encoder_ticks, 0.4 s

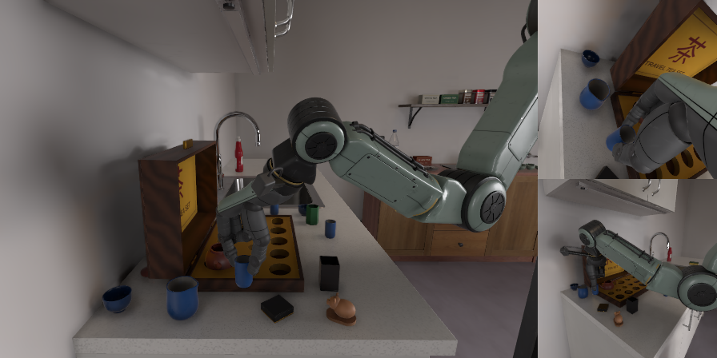R joints -22 27 92 -31 -97 49, 686 143 101, 0 0 -100, 79 -61 0, 12, tips 20 34 148, 21 77 150, 8 54 76, -14 51 68. Torso joints 737. Base. Camera 628 582 354, 3 -97 -23, -100 -3 0
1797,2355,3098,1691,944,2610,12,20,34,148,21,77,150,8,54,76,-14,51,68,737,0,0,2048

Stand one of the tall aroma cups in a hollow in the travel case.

1903,2320,3182,1728,946,2503,0,21,46,145,22,65,147,8,53,76,-14,51,68,737,0,0,2048
